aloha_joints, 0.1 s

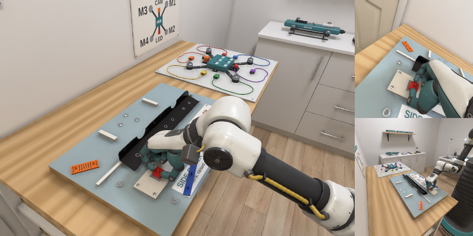R joints 4 8 108 7 -68 16, 486 -256 36, 12 15 -98, 98 -18 9, 9, tips 17 30 106, 18 63 108, 6 45 62, -10 43 56, -22 41 51. Torso joints 389. Base. Camera 337 51 459, 26 -75 -61, -93 -36 4
[0.069, 0.133, 1.885, 0.122, -1.179, 0.274, 0.09, 0.017, 0.030, 0.106, 0.018, 0.063, 0.108, 0.006, 0.045, 0.062, -0.010, 0.043, 0.056, -0.022, 0.041, 0.051, 0.389, 0.000, 0.000, 0.000]

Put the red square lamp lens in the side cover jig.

[0.061, 0.135, 1.891, 0.128, -1.180, 0.277, 0.00, 0.018, 0.034, 0.104, 0.018, 0.057, 0.106, 0.006, 0.044, 0.063, -0.010, 0.042, 0.056, -0.021, 0.041, 0.051, 0.389, 0.000, 0.000, 0.000]
